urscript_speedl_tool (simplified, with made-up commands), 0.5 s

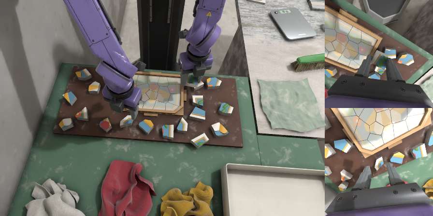R -84 618 318, 0 100 0, 94 0 -35, 46. L 128 626 452, 0 100 0, 97 0 25, 43. Camera 704, 4 88 47, 100 -5 0

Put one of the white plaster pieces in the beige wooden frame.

right: speedl(in_tool([-0.023, -0.064, -0.010, 0.01, 0.01, 0.16]), a=5)
right: rq_move(130)
left: speedl(in_tool([0.018, -0.080, -0.001, 0.01, 0.00, 0.70]), a=5)
left: rq_move(165)
